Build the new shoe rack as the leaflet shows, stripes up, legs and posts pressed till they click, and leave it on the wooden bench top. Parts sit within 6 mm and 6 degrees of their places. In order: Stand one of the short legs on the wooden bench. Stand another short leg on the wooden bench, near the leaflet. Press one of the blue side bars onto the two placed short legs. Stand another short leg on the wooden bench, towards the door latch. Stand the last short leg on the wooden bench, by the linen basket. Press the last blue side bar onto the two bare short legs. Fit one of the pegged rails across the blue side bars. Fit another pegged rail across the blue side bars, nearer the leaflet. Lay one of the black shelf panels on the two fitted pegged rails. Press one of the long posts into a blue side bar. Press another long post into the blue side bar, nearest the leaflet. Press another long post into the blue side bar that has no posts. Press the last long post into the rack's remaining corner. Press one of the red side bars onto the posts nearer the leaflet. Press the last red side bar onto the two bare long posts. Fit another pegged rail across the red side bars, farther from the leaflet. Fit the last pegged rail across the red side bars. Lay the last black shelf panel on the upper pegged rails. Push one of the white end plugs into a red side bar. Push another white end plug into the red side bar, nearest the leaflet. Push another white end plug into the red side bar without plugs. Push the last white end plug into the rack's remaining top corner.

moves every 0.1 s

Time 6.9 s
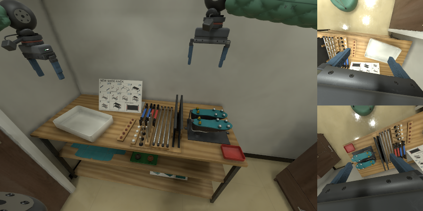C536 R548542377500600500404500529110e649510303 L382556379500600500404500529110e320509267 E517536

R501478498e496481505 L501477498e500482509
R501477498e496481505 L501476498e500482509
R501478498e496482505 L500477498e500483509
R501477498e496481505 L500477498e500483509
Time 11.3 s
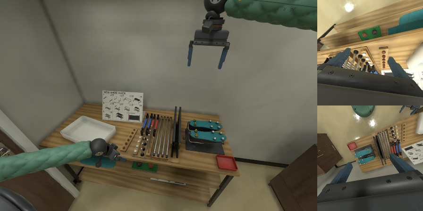C536 R548544377500600500404500529110e649509303 L436692366527589536422497563110e321602281 E517536

L519538463503501494500
L517535462503500494500
L515534460503500495500
L512533458503500496500
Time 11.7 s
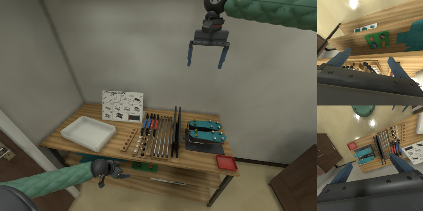C536 R548544377500600500404500529110e649509303 L443709350534585540423501563110e324616267 E517536

L510531458503499496500
L508531456502498497500
L506530455502497498500
L503529453501497499500
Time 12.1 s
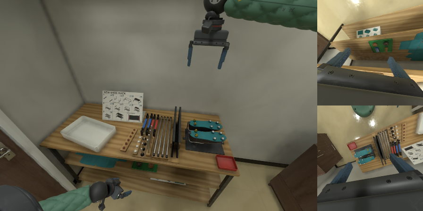C536 R548544377500600500404500529110e648509304 L446723331536582544421502561110e328627246 E517536

L500528452501497500500
L498527452501496500500
L496525452500496501500
L494523450499496502500
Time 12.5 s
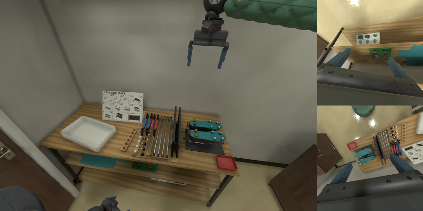C536 R548544378500600500404500529110e648509304 L444735310533583546418501557110e334632222 E517536

L493522449499496503500
L491520449499496504500
L490518450499496504500
L490517449498496504500
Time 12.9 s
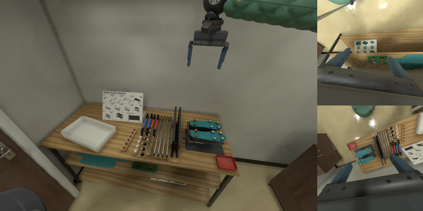C536 R547544378500600500404500529110e648509305 L440744288526585546414498552110e342631199 E517536

L490514452498496504500
L492509464499497504500
L495506475499498503500e507495484
L498502488e500498498
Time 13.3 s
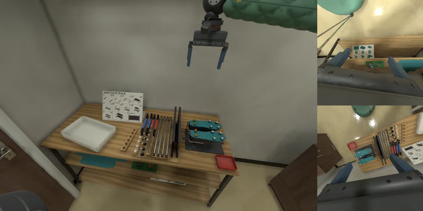C536 R547544379500600500404500529110e647510306 L437748275520587545413495548110e348628184 E517536

Le499501502
hold
hold
hold
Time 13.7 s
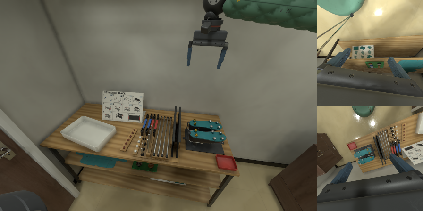C536 R547544379500600500404500529110e648510305 L437748274520587545413495548110e348627183 E517536

hold
L501498498
L501498498
hold
hold
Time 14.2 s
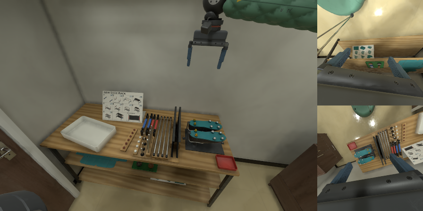C536 R547544379500600500404500529110e648510305 L437748274520587545413495548110e348627183 E517536

R506499492
R513499484
R522498474
R528498468
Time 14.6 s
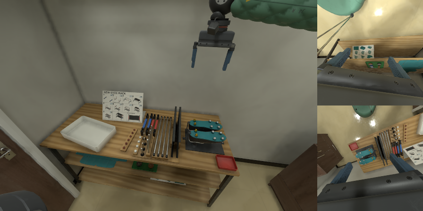C536 R553544372500600500404500529110e654511300 L438748274520587545413495548110e349627182 E517536

R529498466e526504472
R527499468e524503472
R519499476
R513499484
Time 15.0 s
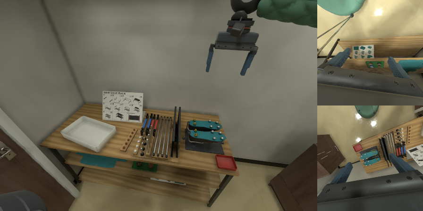C536 R563544361500600500404500529110e663512289 L437748275520587545413495548110e347627184 E517536

R506499493
hold
R499499499
hold
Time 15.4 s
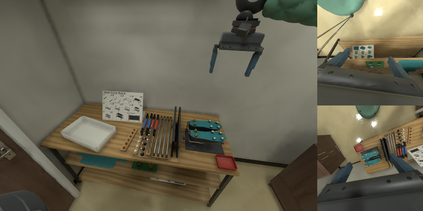C536 R565544359500600500404500529110e665513287 L437748274520587545413495548110e348627183 E517536

hold
hold
R501498497
R501498496
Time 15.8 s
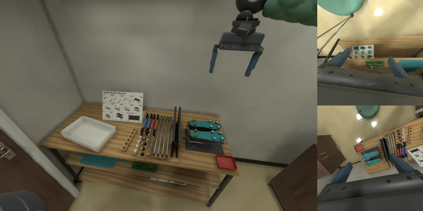C536 R565544359500600500404500529110e665512287 L437748274520587545413495548110e348627183 E517536

R501498497
hold
hold
hold
B502503503
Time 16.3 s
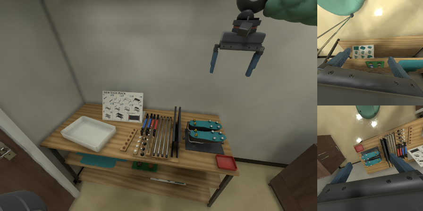C536 R565544358500600500404500529110e665512286 L437748274520587545413495548110e348627183 E517536

B505509508
B508515513
B511521519
B514527524
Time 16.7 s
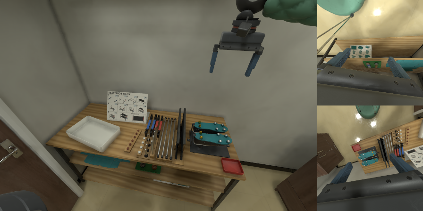C536 R564544359500600500404500529110e663513288 L436748276520587545413495548110e346627185 E517536

B517533529
B520538534
B522542538
B524547542
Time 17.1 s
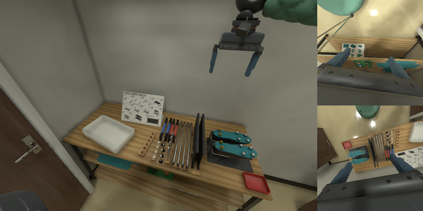C536 R565544358500600500404500529110e664512287 L437748275520587545413495548110e347627184 E517536

B526551546
B527553548
B528556550
B528558551
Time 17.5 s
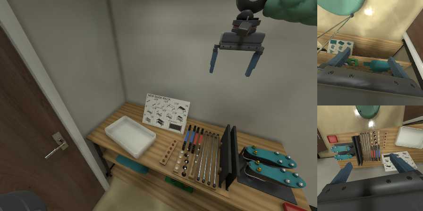C536 R565544358500600500404500529110e664512287 L436748275520587545413495548110e347627183 E517536

B529559552
B529559553
B530560554
B529558551
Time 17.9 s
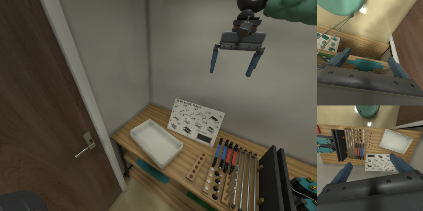C536 R565544358500600500404500529110e665512286 L437748274520587545413495548110e348627183 E517536

B529557551
B527554548
B526552547
B524548543
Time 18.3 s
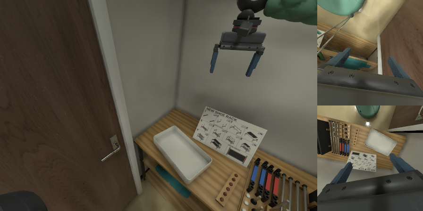C536 R565544358500600500404500529110e665512285 L437748274520587545413495548110e348627182 E517536

B522543539
B520539535
B518535531
B515530526
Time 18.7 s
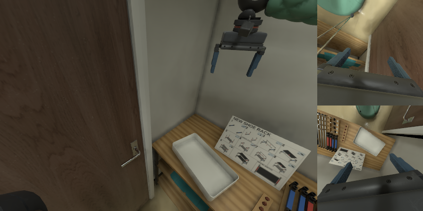C536 R565543357500600500404500529110e666512285 L438748274520587545413495548110e349627182 E517536

B512523520
B510517516
B506511511
B503505505
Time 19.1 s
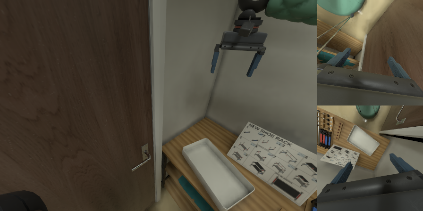C536 R566544357500600500404500529110e667512284 L438748273520587545413495548110e349627182 E517536

hold
hold
hold
hold
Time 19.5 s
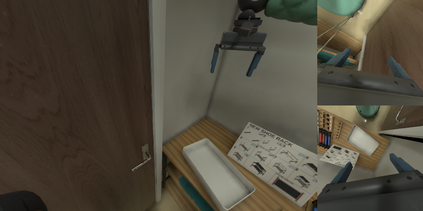C536 R565543358500600500404500529110e665513286 L437748275520587545413495548110e347627184 E517536

hold
hold
hold
hold
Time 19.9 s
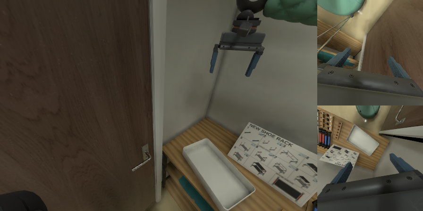C536 R565544358500600500404500529110e665512286 L437748274520587545413495548110e348627183 E517536

hold
hold
E487503
E461510
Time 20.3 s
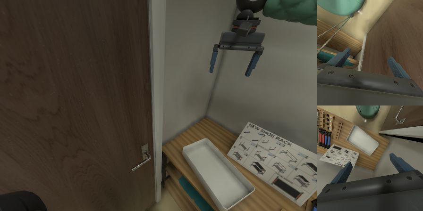C536 R563543359500600500404500528110e664512288 L437748274519587545412495547110e348627182 E516536

E427519
E396527
E374532
E364535
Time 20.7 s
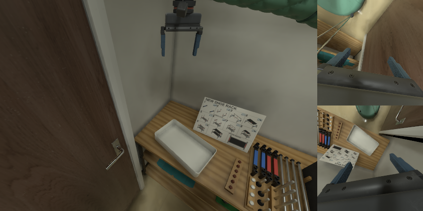C542 R509541374500600500401500490110e630510346 L424746247501587549401495511110e377625128 E494541

E371533
E392528
E424520
hold
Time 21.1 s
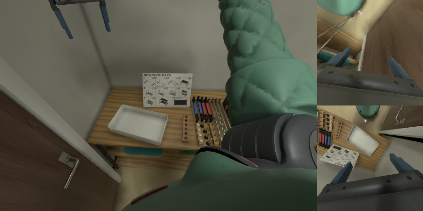C549 R439539361500600500418500443110e557508395 L425743209477587544408495462110e440622083 E465549

hold
hold
hold
hold
hold
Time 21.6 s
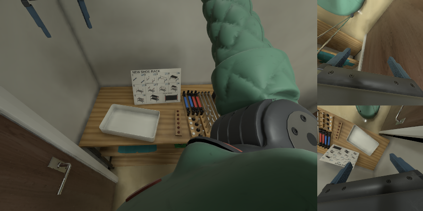C550 R431538358500600500421500438110e547507398 L426743205475587542410495456110e449622080 E462550

hold
R509505502
R517512504
R527519508
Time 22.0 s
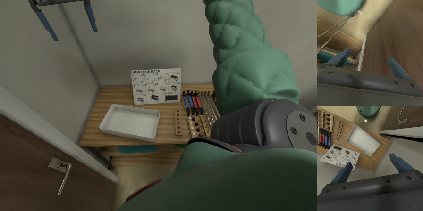C550 R435542359500600500421500438110e551509399 L426743205475587542410495456110e450622080 E462550

R535525510
R540528512e541520502
R542530512e544521500
R541530512e544522498
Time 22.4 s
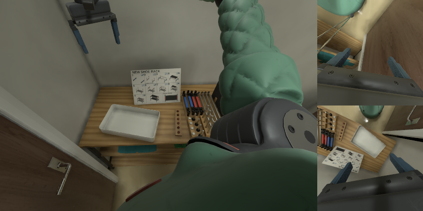C550 R452556364500600500421500438110e568518400 L426743205475587542410495456110e449622079 E462550

R540531512
R540530511
R540530511
R540530511
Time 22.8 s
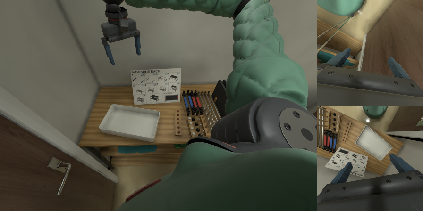C550 R469570370500600500421500438110e588529397 L426742205475587542410495456110e449622079 E462550

R538529511e542519487
R536528511e540516485
R533525509
R525518506
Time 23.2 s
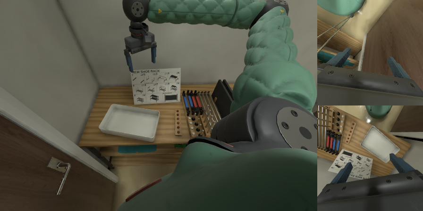C550 R484581375500600500421500438110e606537391 L425742205475587542410495456110e448622079 E462550

R515511503
R507505501
hold
hold
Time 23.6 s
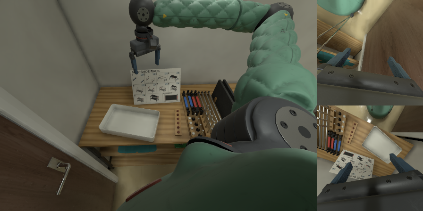C550 R487584376500600500421500438110e611540389 L425742205475587542410495456110e448622080 E462550

hold
hold
hold
R499499498
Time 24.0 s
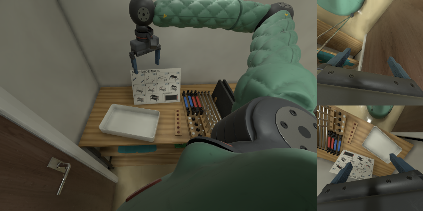C550 R487584376500600500421500438110e611540388 L425742205475587542410495456110e448622080 E462550

R497499497
hold
R499498498
hold
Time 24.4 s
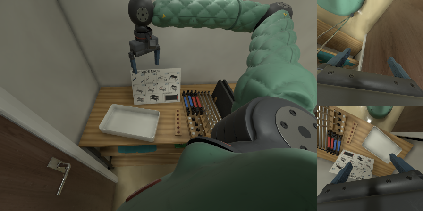C550 R487584376500600500421500438110e611540389 L425742205475587542410495456110e448622080 E462550

hold
hold
R499499497499501500500
R498499495498502501500
R496500492496503503500
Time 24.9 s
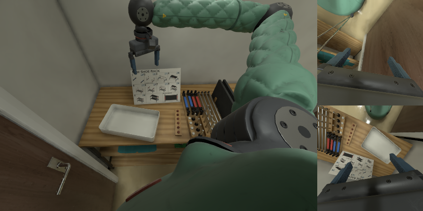C550 R486584375499600497420498440110e611540389 L425742205475587542410495456110e448622080 E462550

R495500489494504504500
R494500487493506504500e503501499
R493500484491508505500e503500498
R491500481488510506500e506501497
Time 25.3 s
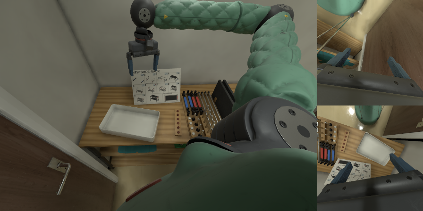C550 R483585369491599485415485450110e612541388 L425743205475587542410495456110e448622080 E462550

R489499479486512507500e508502496
R487496478484514508500
R485492477481516508500
R485489478480517507500
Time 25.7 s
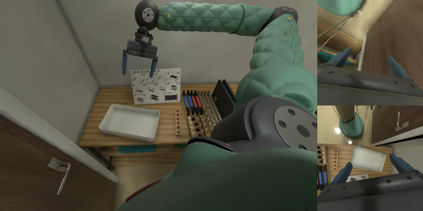C550 R477583360474590464409465476110e615542386 L425742205475587542410495456110e448622080 E462550

R483487478478519507500e511502494
R482483480475521507500
R481479483473523506500
R480475487471525505500
